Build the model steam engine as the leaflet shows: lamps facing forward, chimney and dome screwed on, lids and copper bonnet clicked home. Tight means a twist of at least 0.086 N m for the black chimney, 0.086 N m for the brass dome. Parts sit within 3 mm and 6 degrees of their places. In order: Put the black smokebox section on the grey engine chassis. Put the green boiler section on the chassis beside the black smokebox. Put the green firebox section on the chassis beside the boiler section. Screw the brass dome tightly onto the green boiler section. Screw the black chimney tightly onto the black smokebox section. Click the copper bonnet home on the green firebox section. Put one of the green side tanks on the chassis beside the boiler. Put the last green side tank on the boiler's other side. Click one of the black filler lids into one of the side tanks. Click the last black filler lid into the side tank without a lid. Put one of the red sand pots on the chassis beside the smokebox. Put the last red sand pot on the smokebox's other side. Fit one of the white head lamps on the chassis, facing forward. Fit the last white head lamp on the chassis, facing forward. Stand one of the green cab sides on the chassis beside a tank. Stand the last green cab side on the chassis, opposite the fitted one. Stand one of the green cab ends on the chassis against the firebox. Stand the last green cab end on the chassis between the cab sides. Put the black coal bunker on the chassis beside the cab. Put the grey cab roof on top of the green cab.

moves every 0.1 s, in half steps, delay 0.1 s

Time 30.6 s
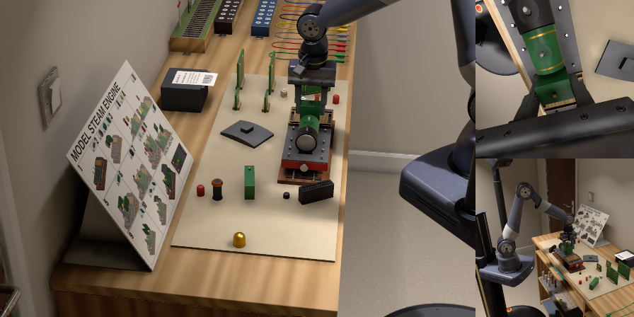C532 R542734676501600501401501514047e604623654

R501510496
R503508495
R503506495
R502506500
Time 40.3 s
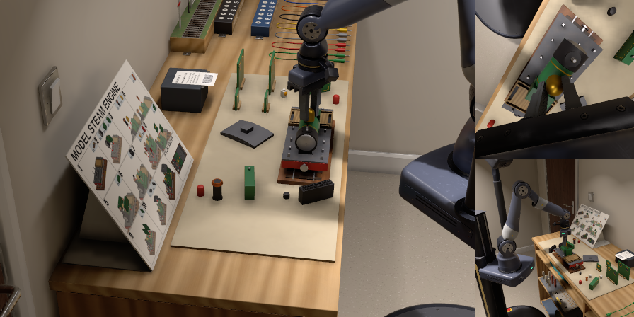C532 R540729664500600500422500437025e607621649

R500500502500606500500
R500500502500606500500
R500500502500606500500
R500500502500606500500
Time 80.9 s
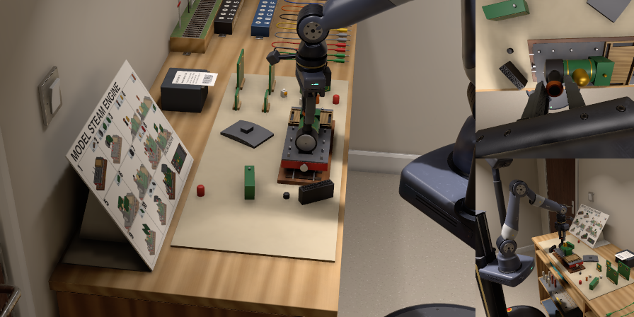C532 R538724652500600502467498594032e609620644

R502498502500392500500
R502500500500390500500
R502500500500390500500
R502498502500390498500
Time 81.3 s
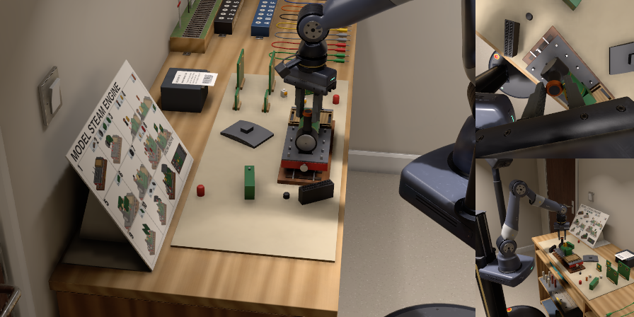C532 R538724652499600501413499549032e609620644

R502498502500390500500
R502500502498392500500
R502498502500392500500
R502498502500390500500
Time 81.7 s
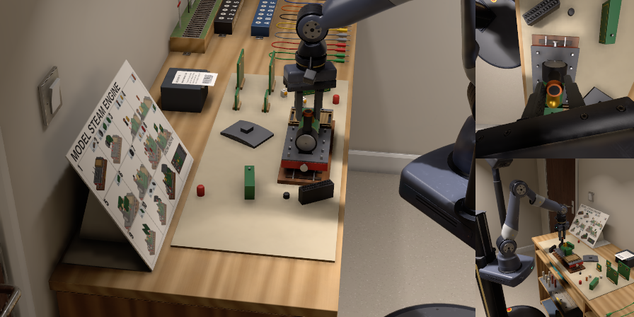C532 R538724652500600500408500460032e609620645

R502498500500390500500
R502500500500398500500
R502500500500436500500
hold
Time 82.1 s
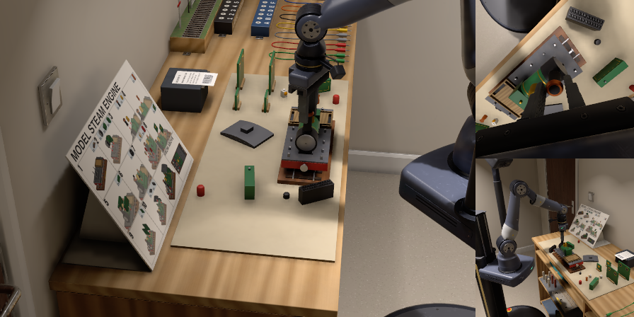C532 R538724652501600501456501410032e608620644

R502498502
R502498502500500502468
hold
hold
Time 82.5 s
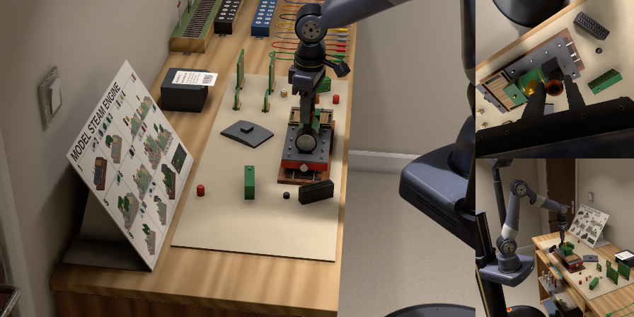C532 R538724652501600501466501406030e609620644

hold
hold
hold
R502498502500546500500
R502498502500592500500
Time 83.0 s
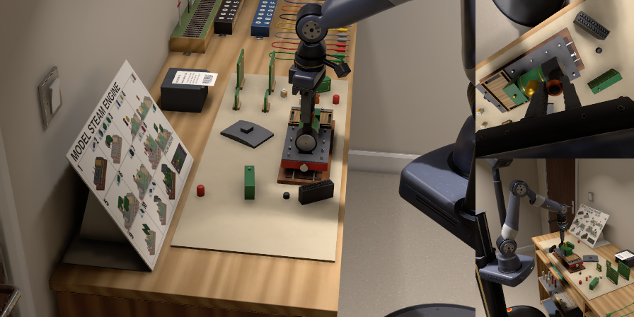C532 R538724652501600501462501407024e609620644

R502498500500610500500
R502498500500610500500
R502498500500610500500
R502498500500610500500
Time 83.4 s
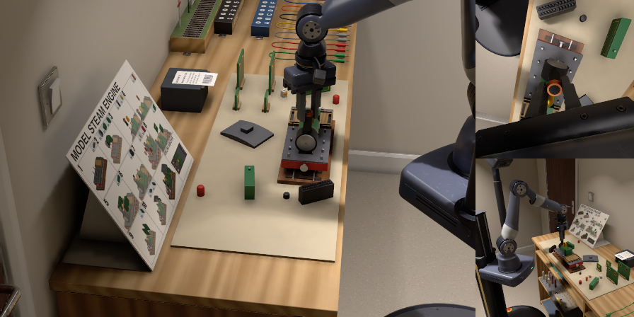C532 R538724652501600501407501464024e609620644

R502498500500612500500
R500498500500610500500
R500498500500608500500
R500498500500610500500
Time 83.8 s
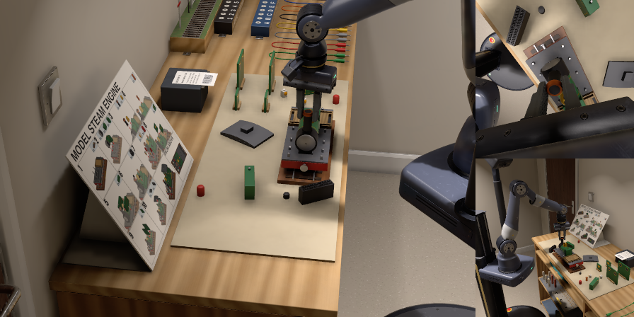C532 R538724652500600501416500555024e609620644

R500498500500608500500
R500498500500610500500
R500498500500610500500
R500498500500608500500
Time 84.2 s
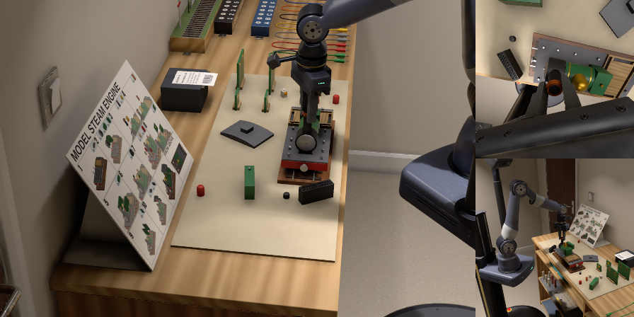C532 R539724652500600501483499599024e609620644

R500498502500610500500
R500498502500610500500
R500498502500610500500
R500498502500612500500
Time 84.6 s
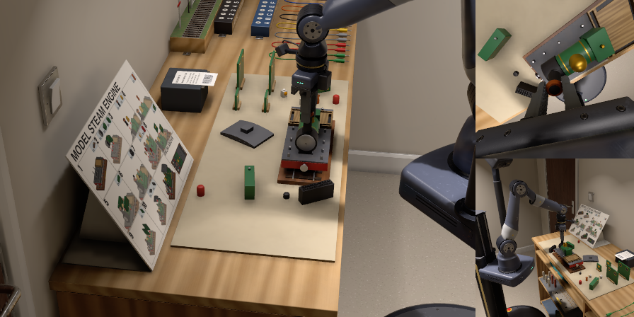C532 R539724652500600501553499585024e609620644

R500498502500610500500
R500498502500610500500
R500498502500610500500
R500498502500608500500
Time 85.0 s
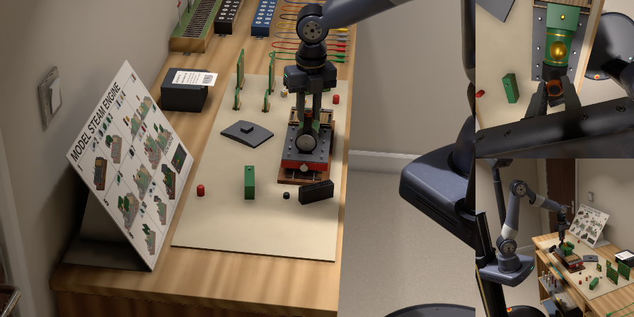C532 R538724652500600501599500517024e609620644

R501498504500610500500
R501498504500610498500
R503498504500610498500
R502498502500610500500
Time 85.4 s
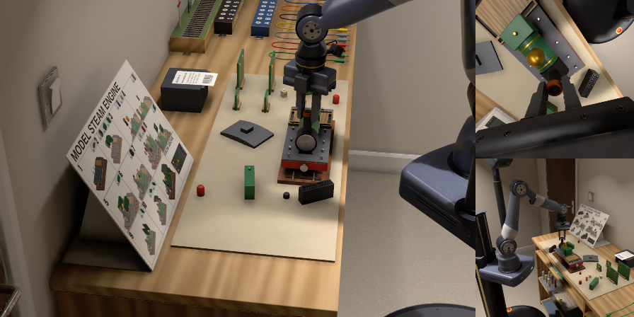C532 R538724652500600501579500439024e609620644

R502498502500608498500
R502498502500602498510
R502498502500566500508
R502498502500524500500
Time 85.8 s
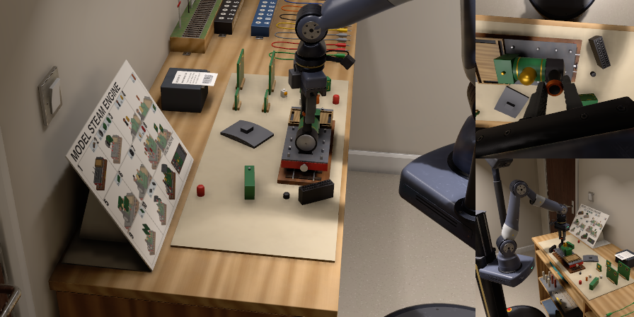C532 R538724652501600501515500401031e609620644

hold
hold
hold
R502500502500476500500
R502500502500452500500
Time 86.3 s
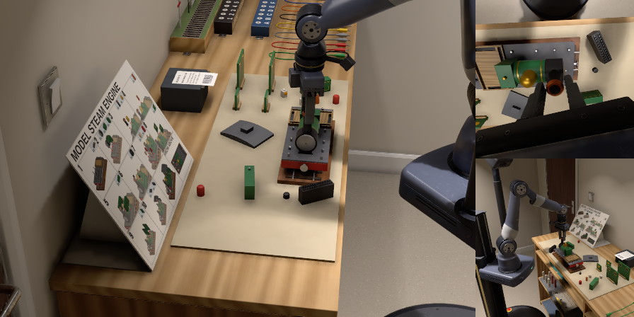C532 R538724652501600501511500401032e609620645

R502498500500444500500
R502498500500440500500
R502498502500422500500
R502500502498402500500
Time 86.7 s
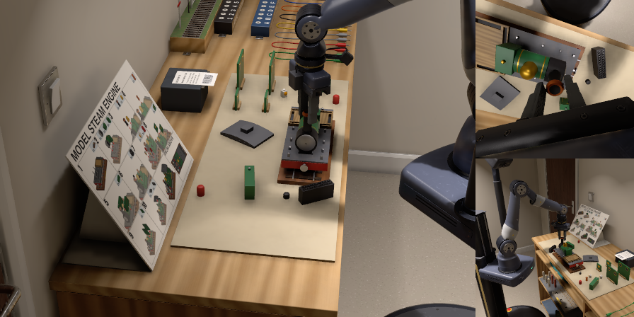C532 R538724652501600501555500416032e608620644

R502498502498392500500
R502498502500392500500
R502498500500390500500
R502500500498392500500
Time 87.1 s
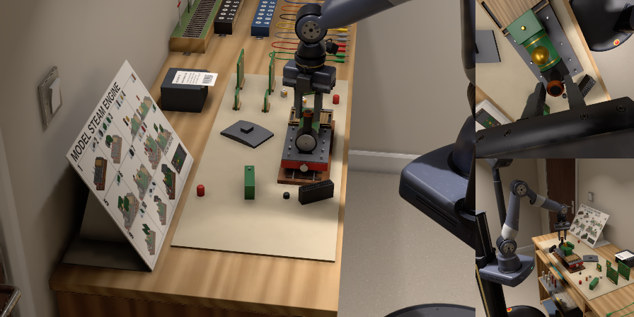C532 R538724653501600501596499472032e608620644

R502500502498390500500
R502498502500390502500
R502498500500392502500
R502498500500390500500
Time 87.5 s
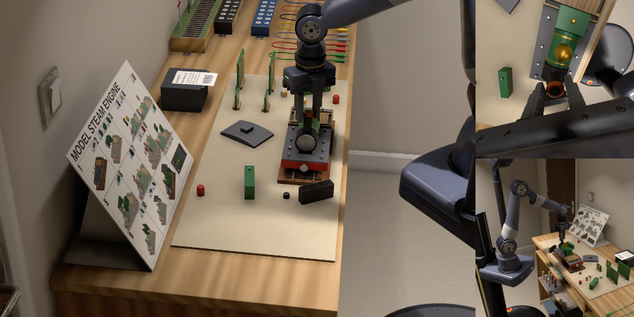C532 R538724653500600501586499551032e609620644

R502500502500392500500
R502500502500392500500
R504498501500390500500
R502498500500390500500
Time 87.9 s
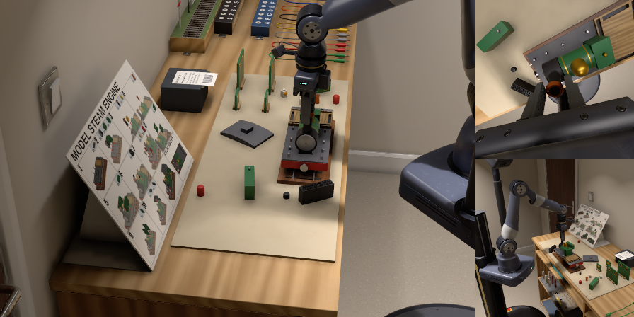C532 R538724652500600501521499598032e609620644

R502498500500392500500
R502500500500392500500
R502500502500392500500
R502498502500390500500
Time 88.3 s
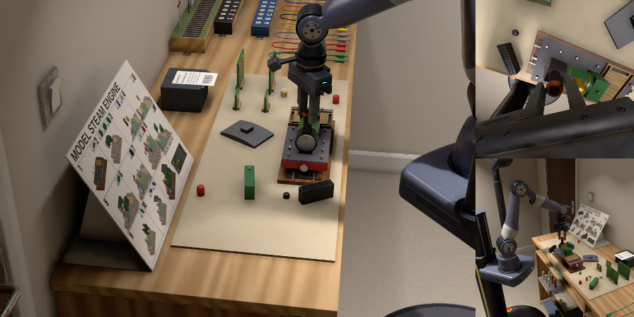C532 R538724652500600501442499581032e609620644

R502498502500390500500
R502498500500390500500
R502500500498392500500
R502500502498390500500
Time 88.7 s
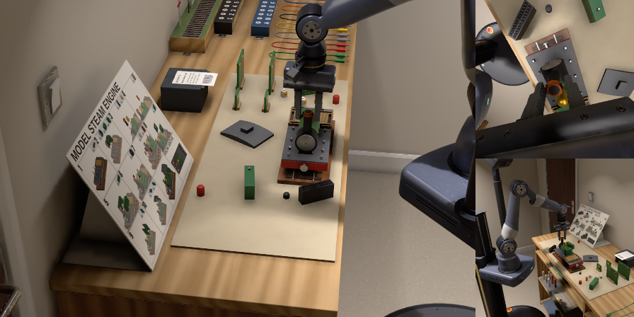C532 R538724652500600501400500501032e609620645

R502498502500392500500
R502498502500390502500
R502498502500392502500
R502498502500398500500
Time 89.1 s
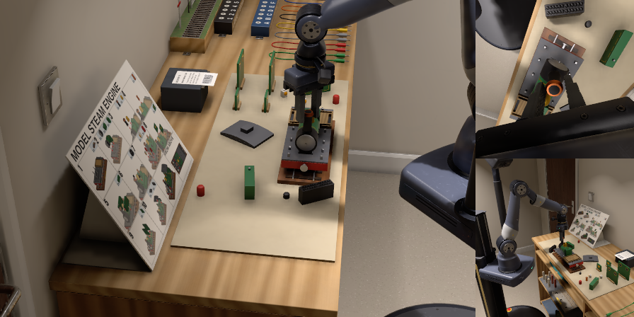C532 R538724652501600500424501435032e609620645

R502498500500436500500
R502500500500478500500
hold
R502498502500500500468
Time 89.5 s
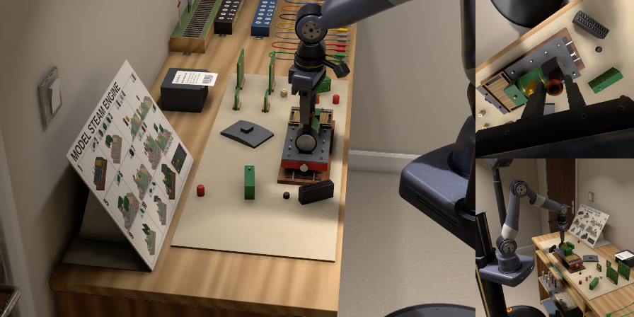C532 R538724652501600501464501407032e608620644

R502498502
hold
hold
hold
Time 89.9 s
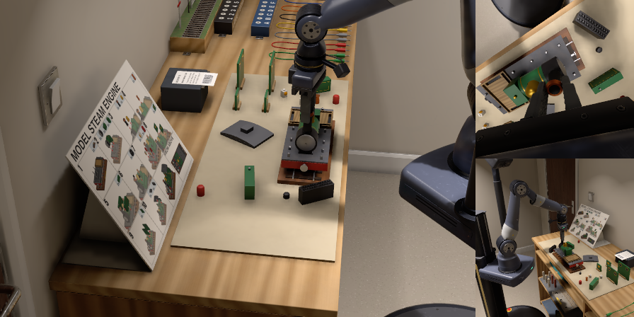C532 R538724652501600501464501407025e608620644

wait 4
R502500502
hold
hold
R502500502500546500500
R502500502500592500500
R502500502500608500500
R502500502500610500500
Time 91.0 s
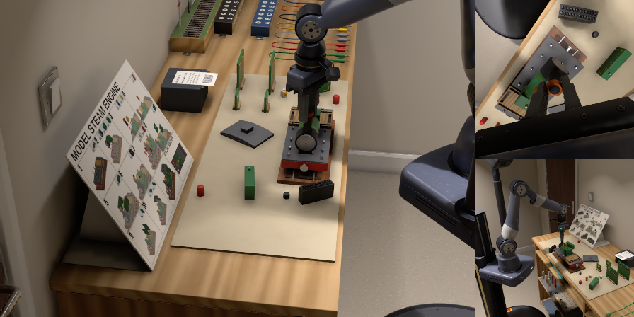C532 R538724652501600500427501431025e608620645

R502500502500608500500
R502500502500608500500
R502500502500610500500
R500500502502610500500
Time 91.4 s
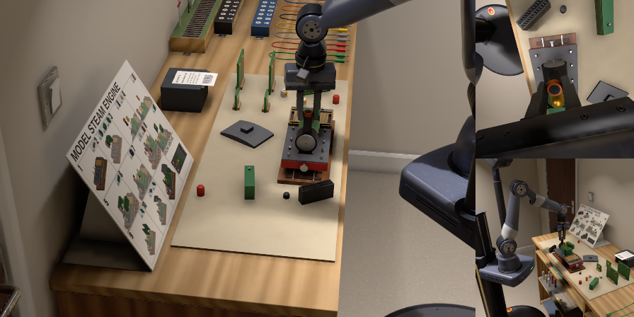C532 R538724652500600500400500507025e609620645

R500500502502610500500
R500500502500608500500
R500500502500610500500
R500500502500610500500
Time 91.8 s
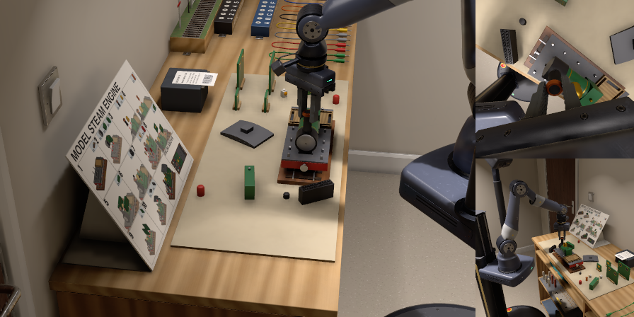C532 R539724652500600501446500584025e609620645

R500500502500610500500
R500500502500608500500
R500500502502610500500
R501500504502610500500
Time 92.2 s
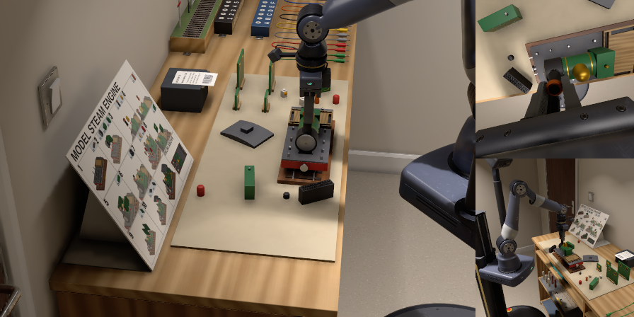C532 R539724652500600501525499597025e609620644

R501500504502612500500
R501500504502610500500
R501500504502608500500
R501500504502608500500
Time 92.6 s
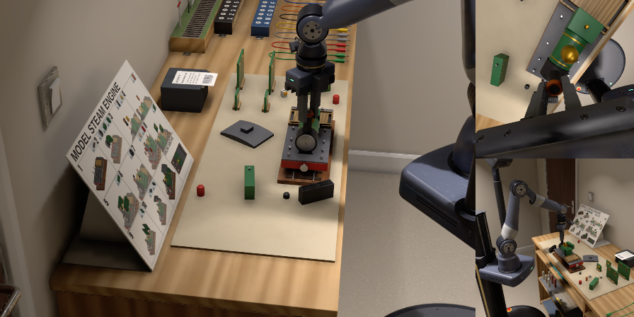C532 R538724652500600501583500556025e609620644

R501500504502610500500
R501500504502610498500
R501500504500612498500
R501500504500610500500
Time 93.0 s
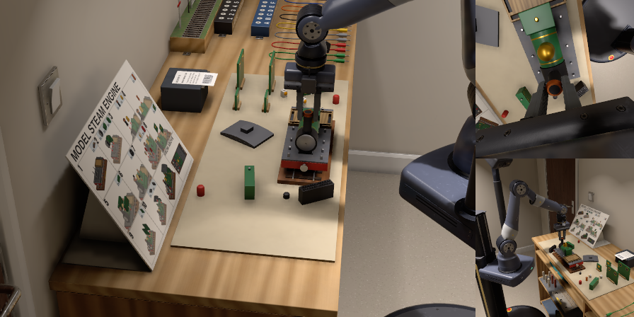C532 R538724652501600501597500476025e609620644

R503500504500610500500
R503500504500610498500
R503500504500612498500
R503500504500602498510
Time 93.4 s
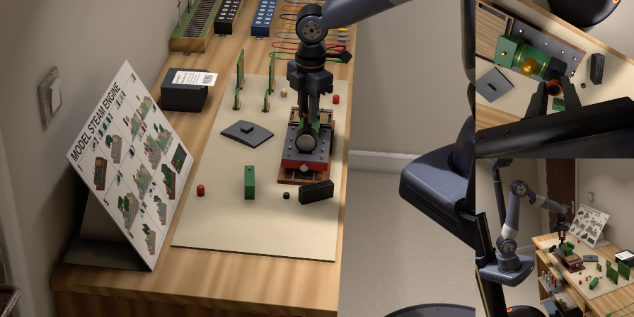C532 R538724652500600500548500412025e609620645

R503500504500564498507
R503500504500522500500
hold
hold
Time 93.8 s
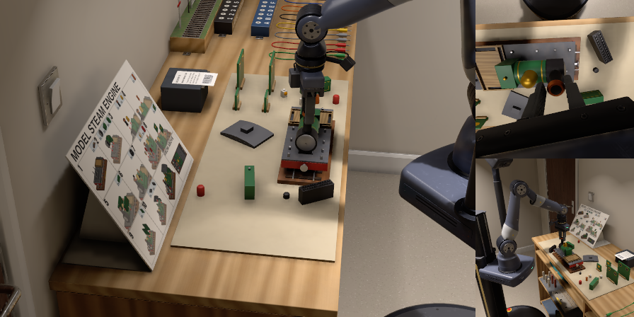C532 R538724653500600500511500401032e609620645

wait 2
R502500500500476500500
R502500500500452500500
R502498500500444500500
R502498502500440500500
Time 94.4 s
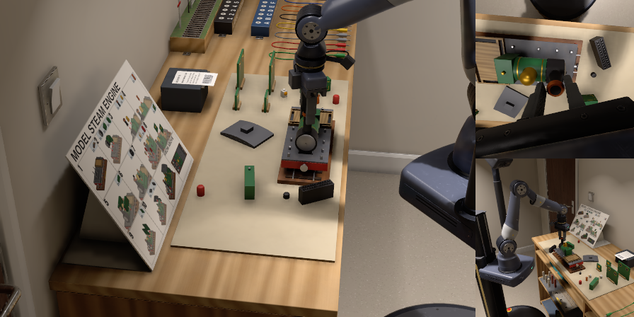C532 R538724653501600501528500404032e608620645

R502498502500420500500
R502500502500400500500
R502500500500392500500
R502498500498392500500
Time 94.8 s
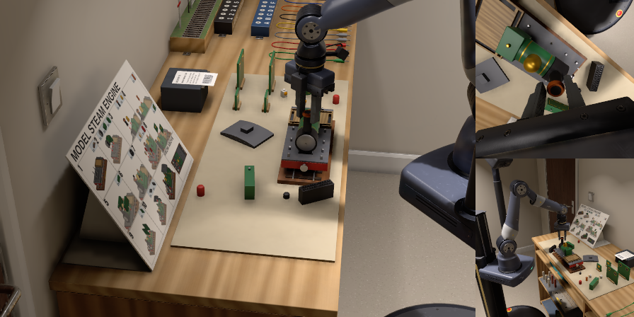C532 R538724653501600501583500445032e608620644

R502498502498392500500
R502498502500390500500
R502500502500392500500
R502498500500392500500
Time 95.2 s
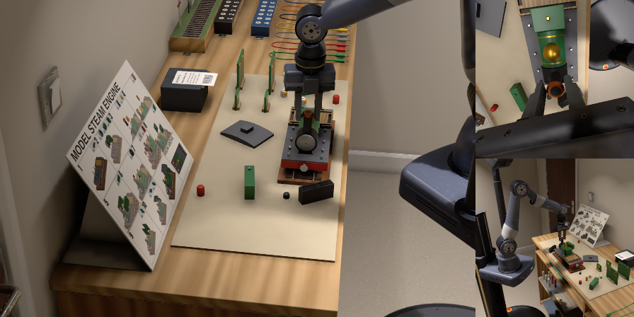C532 R538724653501600501599499514032e608620645

R502498502500392500500
R502498502498390500500
R502500502498390500500
R502500500500390500500
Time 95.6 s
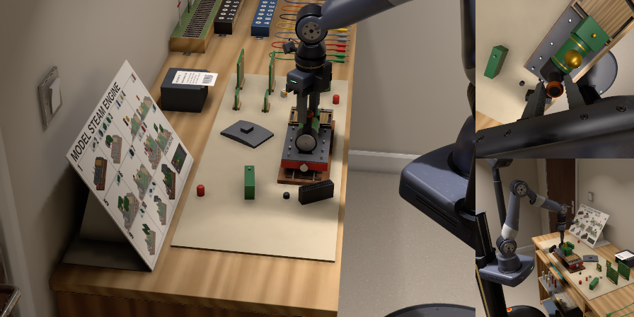C532 R538724653501600501558499582032e608620645

R502500500500390500500
R502498500500392500500
R502498502500388500500
R502498502498390500500
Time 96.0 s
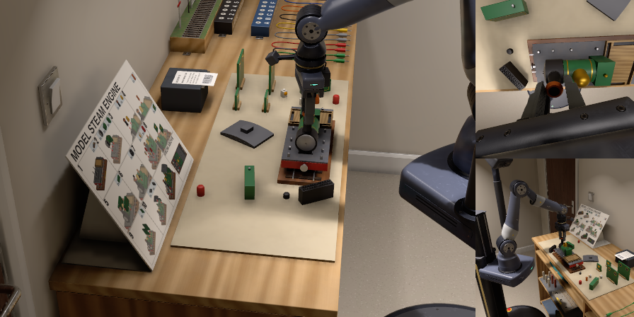C532 R538724653501600501479499598032e608620644

R502498502498390500500
R502500500500392502500
R502500500500388502500
R504498501500390500500
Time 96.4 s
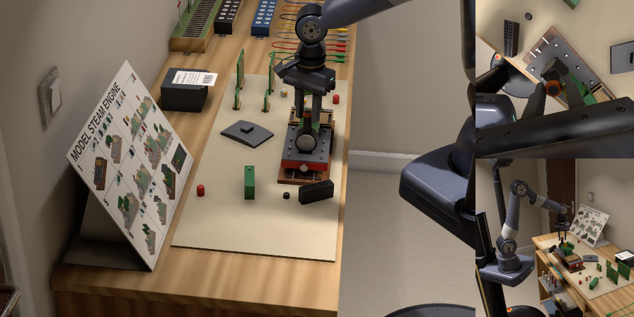C532 R538724652500600501409500540032e609620645

R502498502500392500500
R502498502500392500500
R502500500500392500500
R502500500498394500500
